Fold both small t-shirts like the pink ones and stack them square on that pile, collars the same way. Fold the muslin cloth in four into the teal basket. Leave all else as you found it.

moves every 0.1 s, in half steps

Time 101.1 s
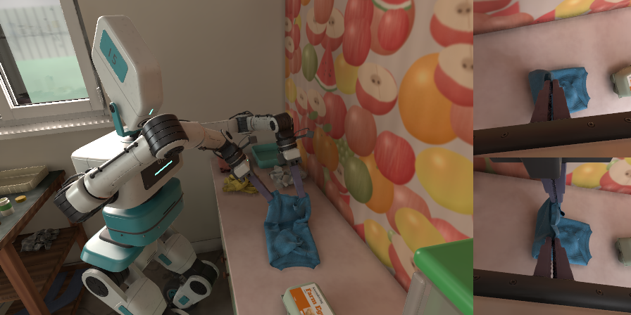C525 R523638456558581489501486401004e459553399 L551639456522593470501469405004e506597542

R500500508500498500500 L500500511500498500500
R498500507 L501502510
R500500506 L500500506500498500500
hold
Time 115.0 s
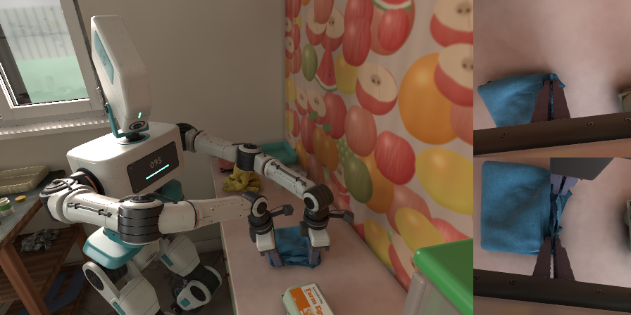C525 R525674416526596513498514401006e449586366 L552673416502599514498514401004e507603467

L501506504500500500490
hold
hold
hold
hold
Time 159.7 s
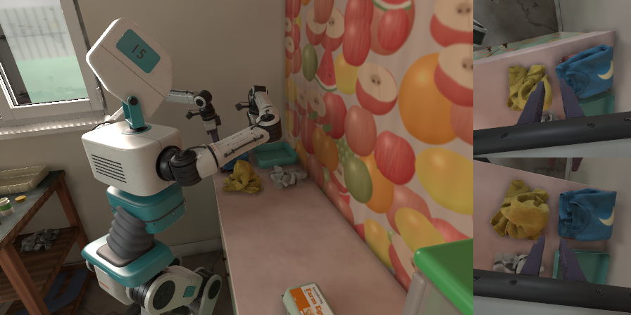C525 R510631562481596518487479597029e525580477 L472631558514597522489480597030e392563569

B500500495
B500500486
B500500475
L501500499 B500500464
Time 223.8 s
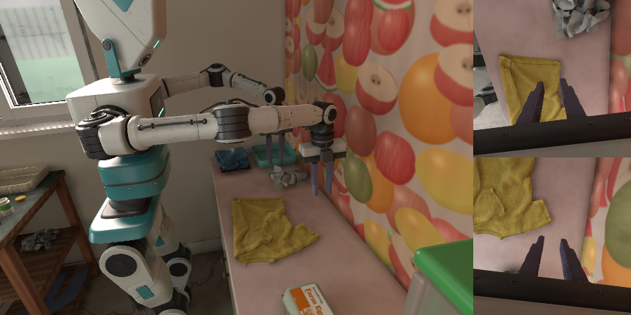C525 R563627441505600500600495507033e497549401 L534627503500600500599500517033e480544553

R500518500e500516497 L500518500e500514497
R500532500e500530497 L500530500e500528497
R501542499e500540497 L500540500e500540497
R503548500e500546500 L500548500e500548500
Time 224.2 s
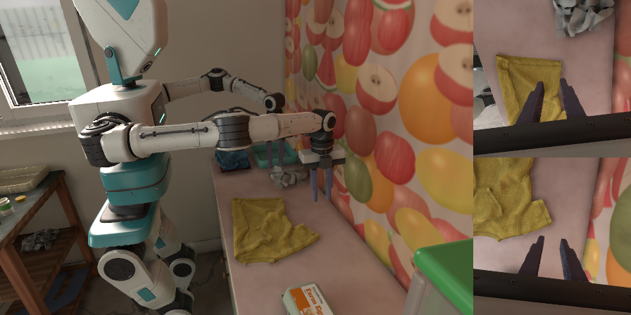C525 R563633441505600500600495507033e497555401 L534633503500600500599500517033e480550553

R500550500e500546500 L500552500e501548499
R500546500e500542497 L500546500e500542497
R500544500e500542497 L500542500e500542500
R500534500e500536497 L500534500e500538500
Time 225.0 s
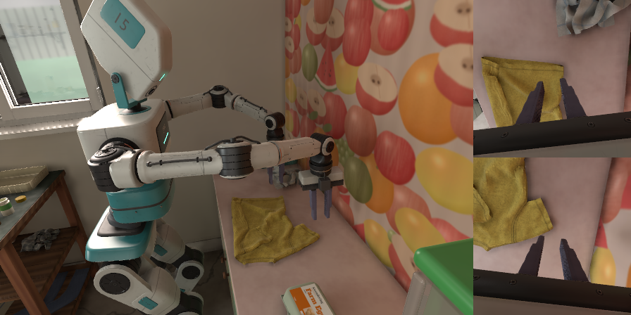C525 R564652441505600500600495507033e497573401 L534652503500600500599500517033e480568553

R500536500500500500500e500536497 L500536500e500538500
R500536500e499534499 L500534500e500536500
R500540500e500538500 L500538500e500540500
R500538500e500538500 L500538500e500538500
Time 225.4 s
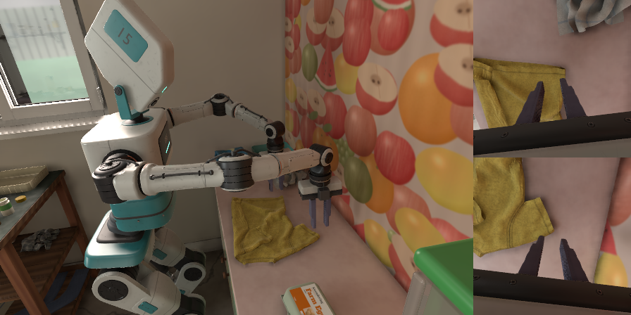C525 R564660441505600500600495507033e497582401 L534660503500600500599500517033e480577553

R500534500e500536500 L500536500e500536500
R500528500e500534497 L500528500e499532499
R500518500e500524497 L500516500e497524503
Le501510499
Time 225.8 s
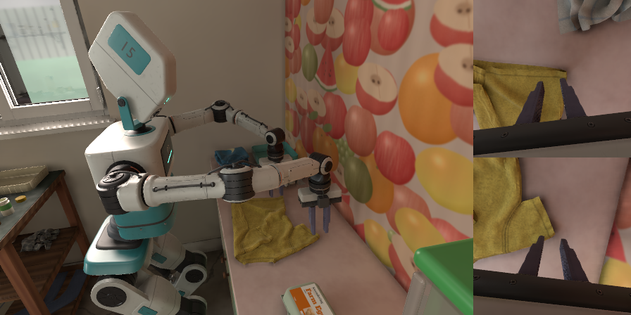C525 R564667441505600500600495507033e497589401 L534666503500600500599500517033e480584553

hold
L500502500
hold
hold
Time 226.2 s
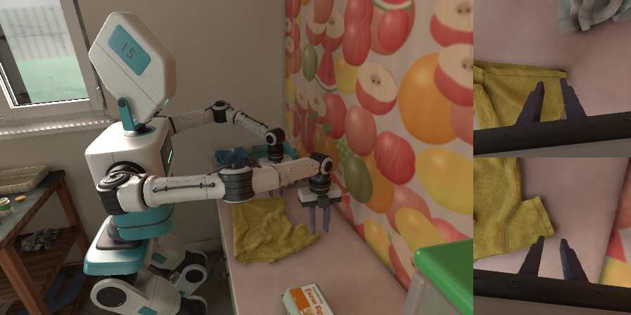C525 R564666441505600500600495507033e497589401 L534666503500600500599500517033e480584553

R500510503500506503500 L507510502500508500500
R498518507500514503500 L513518504500514500500
R497522508500516503500 L517522506500518500500
R498520507501516504500 L518520505500518500500
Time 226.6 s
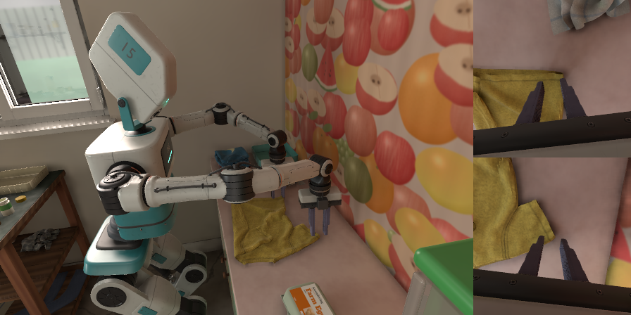C525 R563670442503600500600497499033e497591404 L536670504500600500600500508033e480586552

R498520507500516506500 L517520503500518500500
R498518507499514504500 L515518505500516500500
R500510506 L510512504
hold
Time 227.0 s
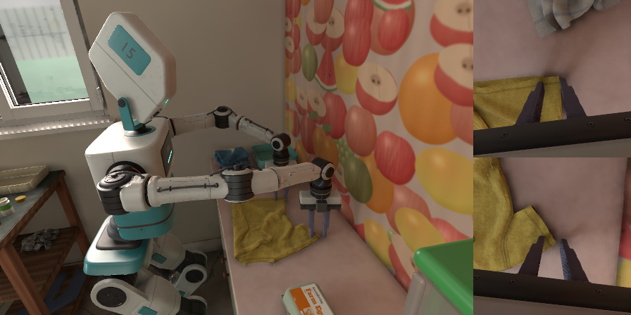C525 R563673444500600500599500489033e497594409 L539673505499600500600501497033e481590549

L500500500501502499497
hold
L500500500500500500500
L500500500500498500509
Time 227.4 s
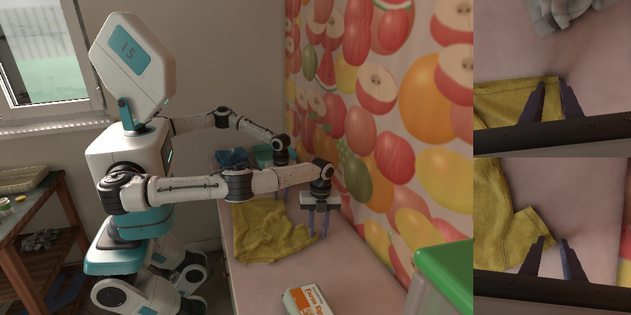C525 R563673444500600500599500489033e497594409 L540673505500600500600500496030e481590549

hold
hold
hold
R500504500 L500502500500500500497
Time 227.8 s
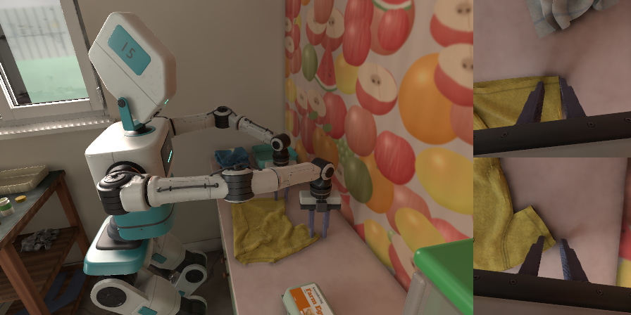C525 R563673444500600500599499490033e497594409 L539673505500600501600500497032e481590549

R500506500
R500508500501500501500 L500504500
R500508500 L500504500500500500508
R500508500
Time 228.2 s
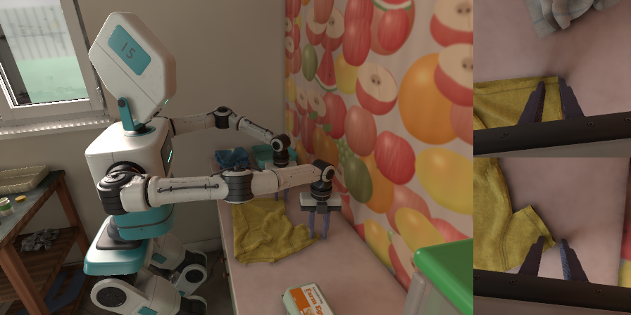C525 R563675444500600500599500489033e497595409 L540674505500600501600500497029e481590549

R500506500
R500508500 L500502500
L500504500
L500504500
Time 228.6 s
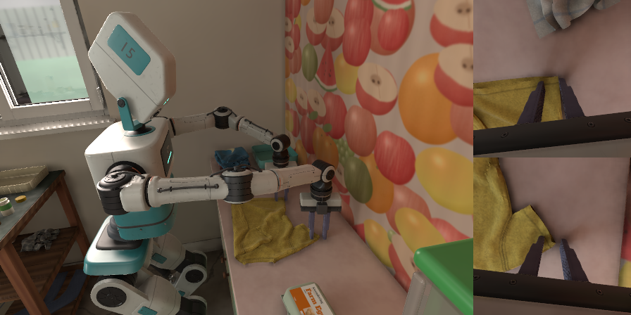C525 R563675444500600500599500489033e497595410 L539674505500600501600500497030e481590549

L500504500
R500510500 L500504500
hold
R500508500 L500506500
R499508501499500499495 L500506500499500501496
R497508500 L499504499
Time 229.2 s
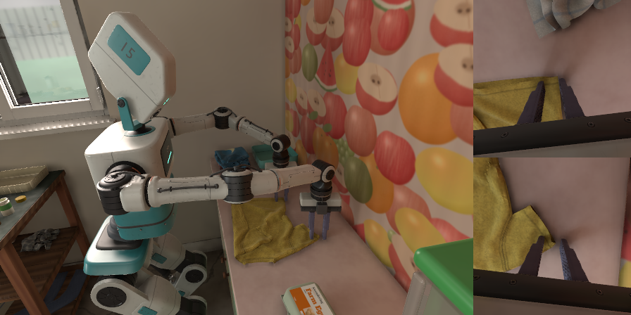C525 R563675444500600500599500489032e497595410 L539675505500600500600500497030e481590549

R496508501500500500491 L497504500500500500492
R493510501 L494506500
R493508501500500500486 L496506501500500500496
R496508499 L496506501
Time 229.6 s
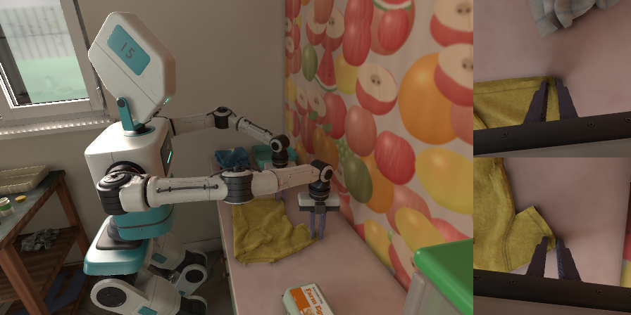C525 R562675444500600500599500489018e497595408 L539674505500600500600500497018e481590550

R497508500500500500496 L496506501500500500496
R494508500 L494506500
R493508501500500500493 L496506501500500500493
R490508501499500501493 L490506501500500500493
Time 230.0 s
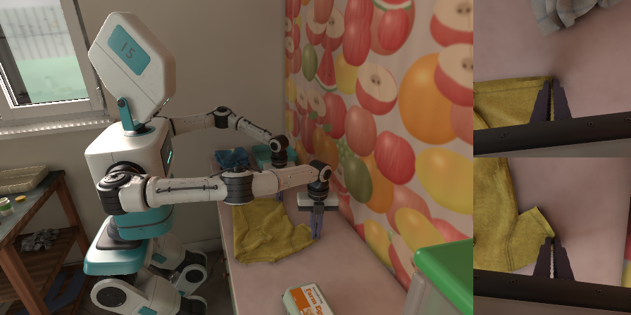C525 R561675444501600500599499489005e497594406 L538674505500600500600500497006e481590551

R489510500499500501495 L490506501
L493506501
hold
L499508501
hold
L499506501
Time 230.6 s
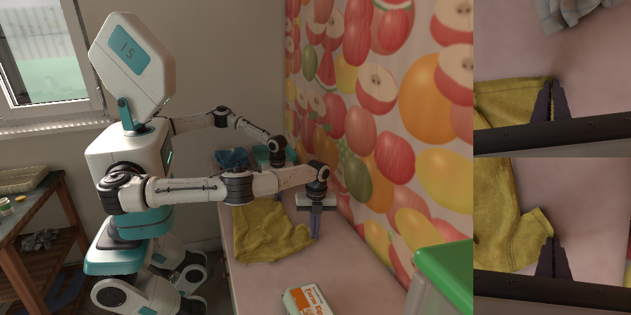C525 R560675444501600500599499489002e497593404 L536674505500600500600500497005e480590552

hold
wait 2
R493492498500500497500 L499500504500500500500
R487476498500498494500 L497494508500500497500
R486462497499496493500 L498488510
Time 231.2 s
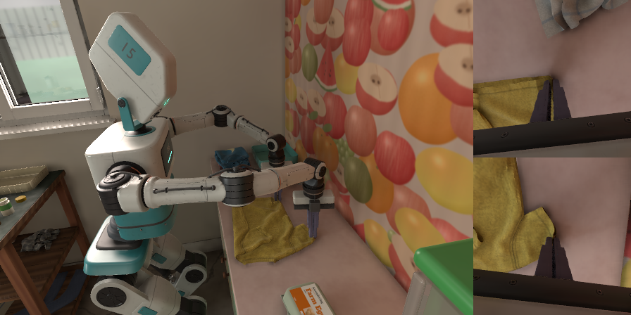C525 R558671444504600500599496490002e497591400 L536674506502600500600498497005e480589554

R486460500500498494500 L498486510499498496500
R489460500500498494500 L498486507499498496500
R487460498499496493500 L500486508500498494500
R473460498499494490500 L496486507500498489500
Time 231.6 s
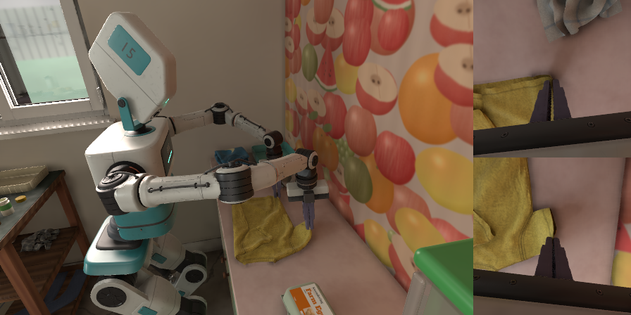C525 R555662444509600499599490493002e496584393 L536670508506600500600494498005e478587557

R459460498499494487500 L490488507500498483500
R456458498499494484500 L489490505500498480500
R453460498499494484500 L490490504500498480500
R445472498500492486500 L487492504500498477500
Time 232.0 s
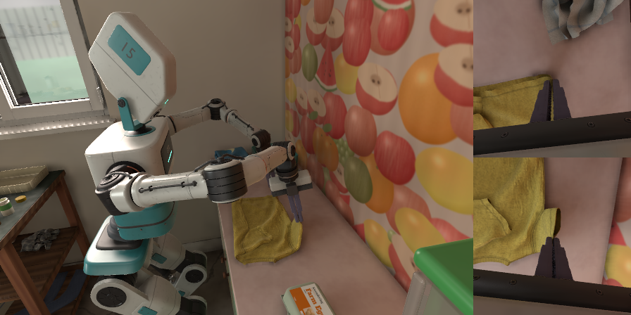C525 R545653443522598500598478498002e492575382 L533668509521598501598479500005e474584565

R436482497500492486500 L483496503499498473500
R432486499500490483500 L482496501499498470500e475486532
R432488499500490483500 L482496501501498472500
R439500497499494487500e483482477 L483498500500498477500
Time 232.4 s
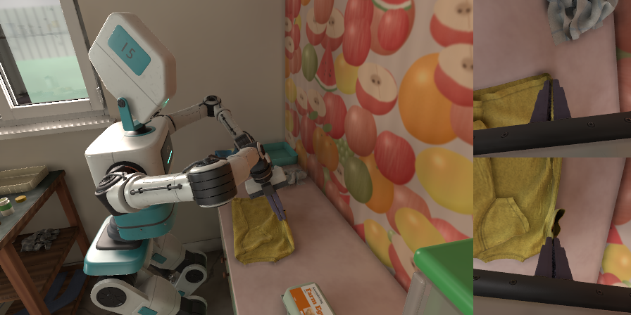C525 R530650443535594502594465504002e487570372 L529667509542591501591458501005e469581572

R449514499499496490500e490490484 L486504500500498480500
R450520500500494492500e495500489 L486506500500498480500
R452520499500494492500e496502490 L484506498500500480500
R451520498502496490500 L486504500502500482500
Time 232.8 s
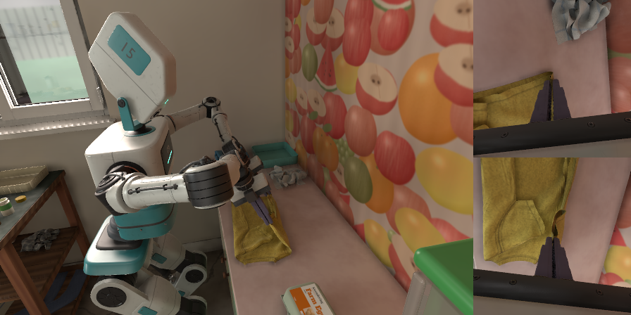C525 R519654443542591504591458508002e485569369 L526668509556583501583444502005e467584574

R453522498500496492500 L487504501502498482500
R459526498500496494500 L487506501500498483500
R463532499500496497500 L489506500499500484500
R466536499 L490508498500500486500
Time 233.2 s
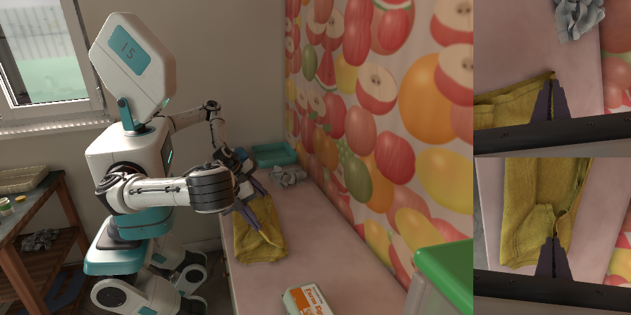C525 R510661442545589505588454510002e486572369 L523669509566575502575434502005e466588576

R468534498500498500500 L492506500502500484500
R468534498499496499500 L489506500502500484500
R469532499500496497500e511516512 L489506500500500486500
R483520500
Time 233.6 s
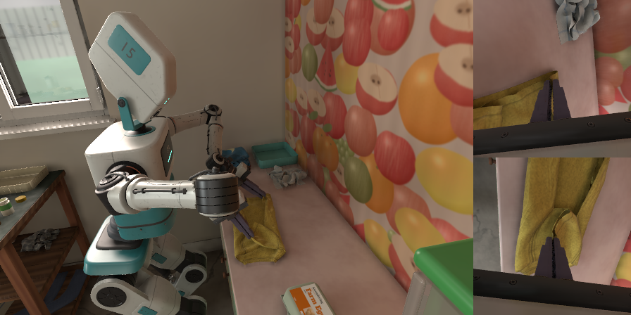C525 R503668442546588506588453512002e488576371 L521670509574568502568426502005e466593576

R494506500
L500500500
hold
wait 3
R497498500500500503500 L490494498500500497500
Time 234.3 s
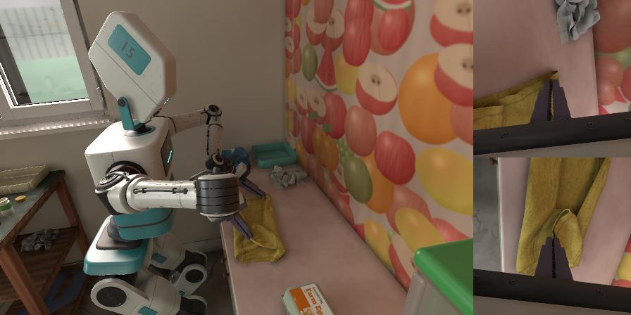C525 R503668442546588506588453512002e488577372 L521670509574568502568426502005e466593576

R493496501498500507500 L480490497
R490498501498500510500 L476496498500498494500
R489502500500500508500 L477504500500498492500
R493504498 L486504500
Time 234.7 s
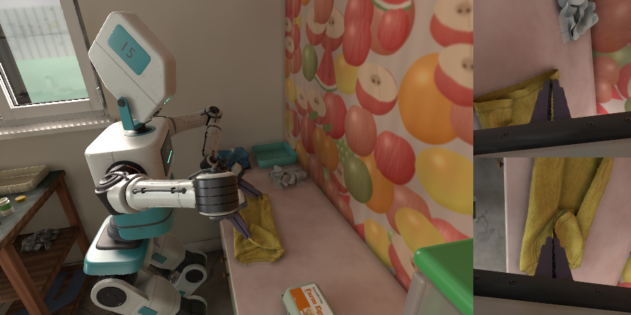C525 R501668442541591506590459512002e488576371 L516670508576564503564424502005e466596575

R497502500
hold
hold
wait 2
R501498501499498504522 L503496500500502500517
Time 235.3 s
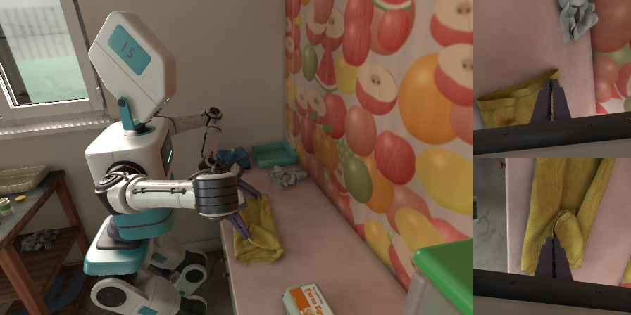C525 R501668442541591506590459512002e488576371 L516669508577564503564423502005e467596575

L506492500
R503498500 L503492500
hold
hold
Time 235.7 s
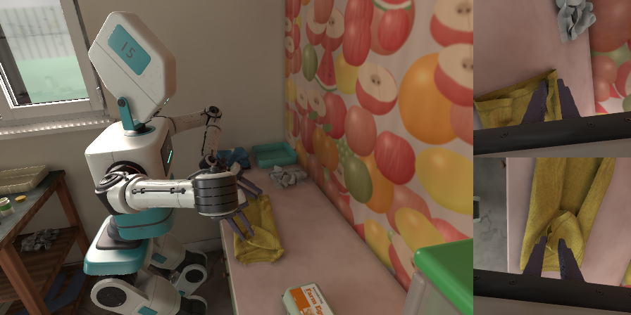C525 R501667442539592505591461513024e488575371 L516668508577564502564423502022e466595576

R497500500500500503500 L499500501499500501500
R487500498498500507500 L487500501500500506500e500490500
R477500500497500514500 L475500500501500510500e501486501
R472502499497500517500 L469502499500500511500e499488504
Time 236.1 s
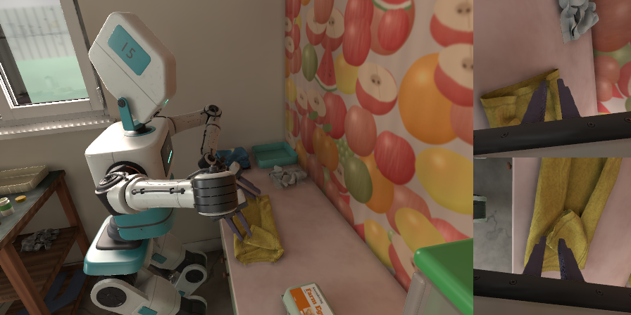C525 R499668442533594504593467513024e487575371 L513668508574567502567426502022e466594576

R469500499498500516500 L469500502498500513500
R469500499498500516500 L467500501500500514500
R472496499497500517500 L472498499501500513500
R483476508498506516500 L483482503502504520500
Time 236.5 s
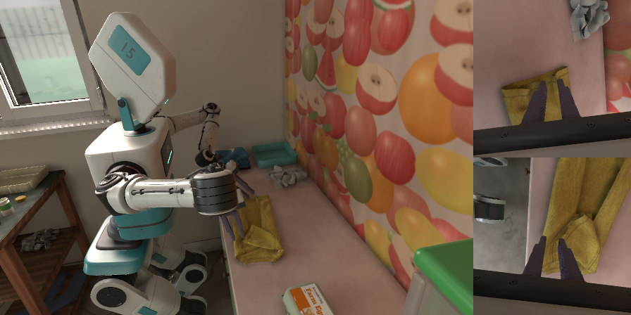C525 R492667442521598502597479514024e487574371 L507668508567574502574433502022e465591577

R493456518500512511500e498470513 L494466506502508528503
R497446523501514510500 L501456504501510530500
R500444523498514510503 L501454504501512530505
R498446521498512510500 L501454504502512531500
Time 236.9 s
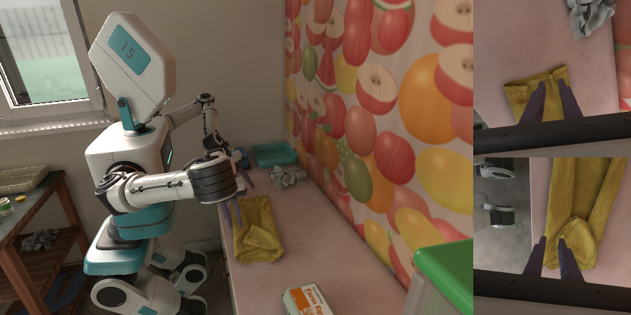C525 R491656446513599501599487504024e487568374 L506659510550587499587450495027e459579581

R498446521500512511500 L500454506501510533500
R498446521500514511500 L499456504501510533500
R498450521500512508500 L497458503502510528500e497470494
R498468513500508506500 L497474503500508517500e499480493
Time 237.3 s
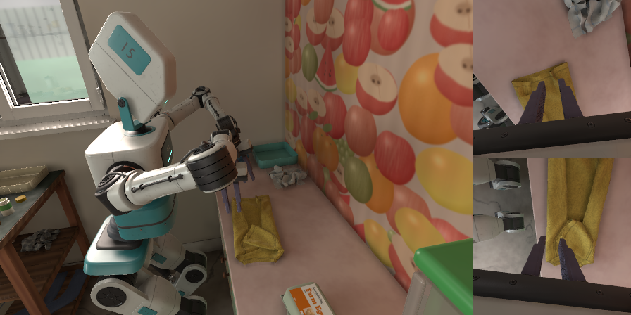C525 R490644451505600499600494495027e487563377 L506649511528596497595472487027e457571581

R500490503 L497492500
hold
hold
hold
hold
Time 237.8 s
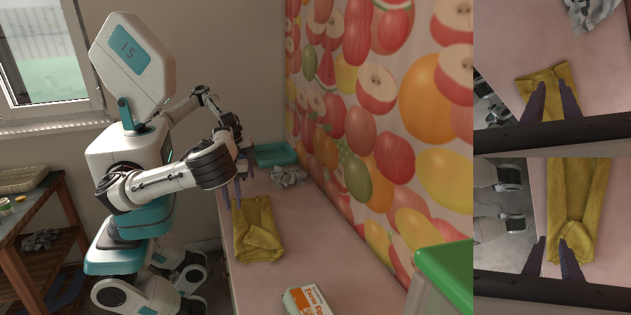C525 R490643451504600499600496493027e487563378 L506648511526597496596474486027e457570581

R500504520503516497500 L508502500503514503503
R499508542507532496503 L516502499504528507500
R499508551509536497500 L516504499503534509500
R499508548509536497500e505488540 L516504499501534507500
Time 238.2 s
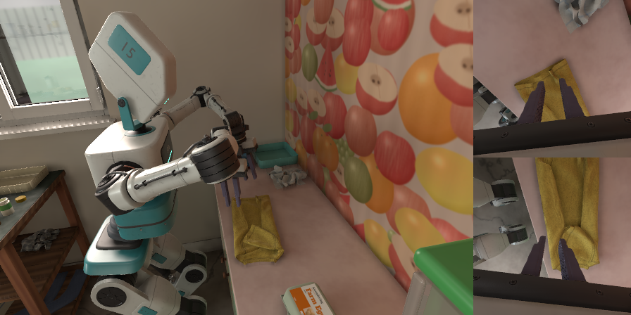C525 R490644459506600502596494474028e488562383 L508649511520598494593479469030e458572580

R499508548509536497500 L516504499503534506500
R499506548509536497500 L517502500504534507500
R499506548507536496500 L517502500504534507500
R499508548507536496500 L516504499504534507503
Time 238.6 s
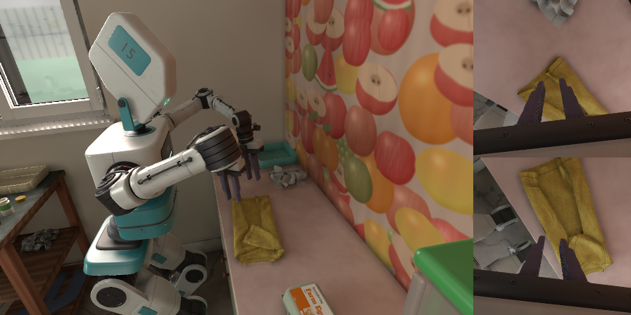C525 R490646469510599506585494448030e489560393 L512649510513599492582485445030e461574578

R499508548510536496500 L516504499504534507500e516500485
R501508547510536496503 L517502500501534507500e514502486
R501508547509536497500 L517502500501534507500e516506485
R499506545509534497500 L516504502503532506500e519504479
